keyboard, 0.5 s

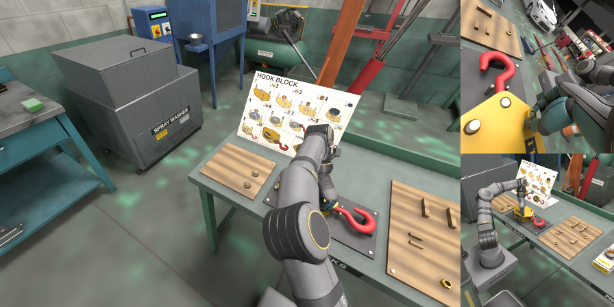R 276 528 319, 0 100 -1, 17 -1 -99, 6, tips 14 26 104, 13 52 105, 5 37 53. Base. Camera 589, 0 69 72, 100 0 0

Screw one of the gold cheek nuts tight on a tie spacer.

> d1 r4 w1 q7 z2 thumb -3 -16 5 index -2 16 5
